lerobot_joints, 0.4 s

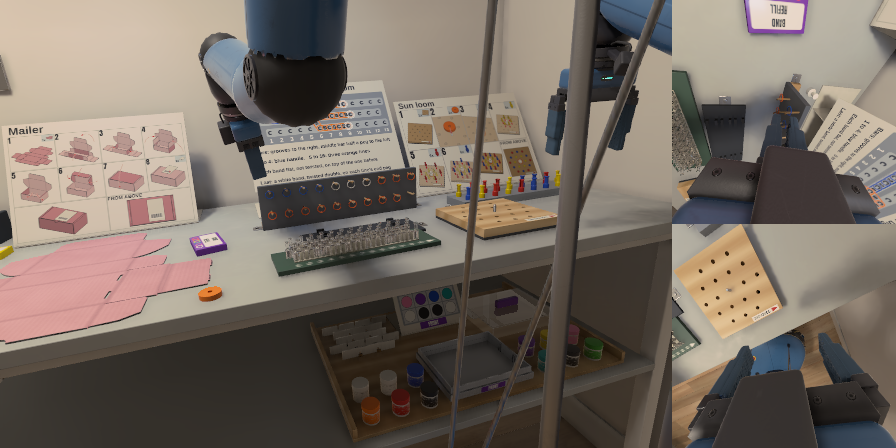R joints -5 -2 119 -1 -109 5, 435 -187 164, 14 0 -99, 0 -100 0, 94. L joints 28 10 99 13 -87 82, 535 405 150, 42 -3 -91, 86 33 39, 11. Torso joints 755. Base. Camera -231 215 250, 96 5 -28, 3 -100 -8
{"right_j1.pos": -5.2, "right_j2.pos": -2.1, "right_j3.pos": 118.7, "right_j4.pos": -0.9, "right_j5.pos": -108.6, "right_j6.pos": 4.6, "right_grip.pos": 100, "left_j1.pos": 28.5, "left_j2.pos": 9.7, "left_j3.pos": 98.5, "left_j4.pos": 13.3, "left_j5.pos": -86.8, "left_j6.pos": 82.3, "left_grip.pos": 12, "t1.pos": 755.2, "forward.pos": 0.0, "left.pos": 0.0, "turn_left.pos": 0.0}

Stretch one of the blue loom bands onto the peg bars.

{"right_j1.pos": -5.2, "right_j2.pos": -2.1, "right_j3.pos": 118.7, "right_j4.pos": -0.9, "right_j5.pos": -108.5, "right_j6.pos": 4.6, "right_grip.pos": 100, "left_j1.pos": 28.9, "left_j2.pos": 12.2, "left_j3.pos": 90.0, "left_j4.pos": 14.7, "left_j5.pos": -79.5, "left_j6.pos": 80.4, "left_grip.pos": 12, "t1.pos": 755.2, "forward.pos": 0.1, "left.pos": 0.0, "turn_left.pos": 0.0}
